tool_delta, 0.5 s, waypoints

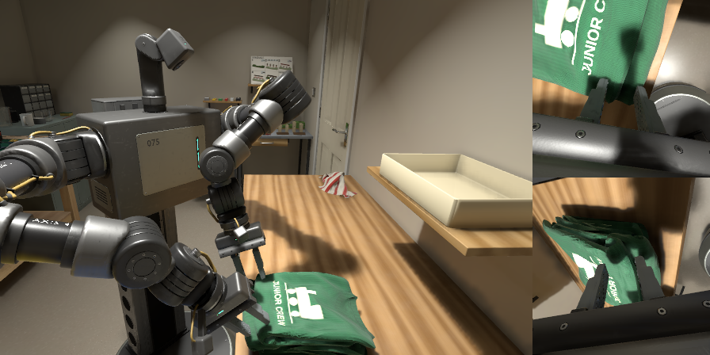R -12 464 440, 59 76 27, -78 62 -6, 36. L -21 468 586, 32 93 -20, -95 31 -8, 36. Base. Camera 566, 1 34 94, 100 -2 0

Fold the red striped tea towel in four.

R470435412474508521504 L515457397482505512503 B500500500
